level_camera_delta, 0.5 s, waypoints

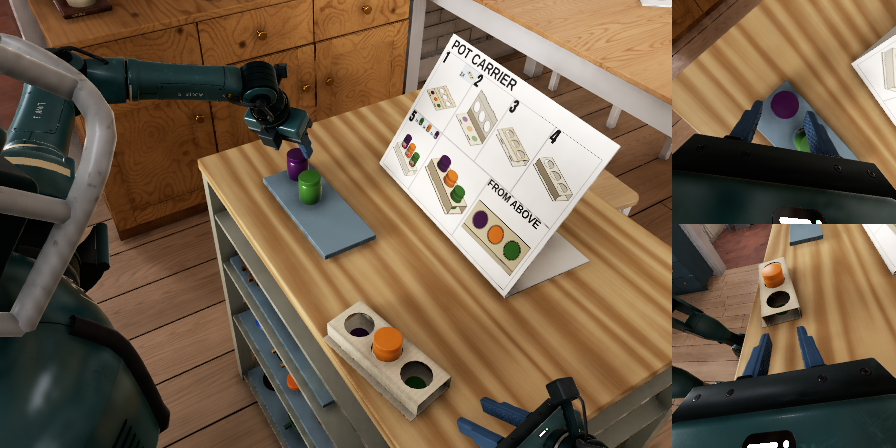R 190 714 404, -55 50 67, 77 1 64, 36. L -84 676 959, 20 89 42, 91 -1 -42, 58. Camera 769, 0 68 74, 100 0 0

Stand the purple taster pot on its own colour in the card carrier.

R500500500 L508533512500500500500
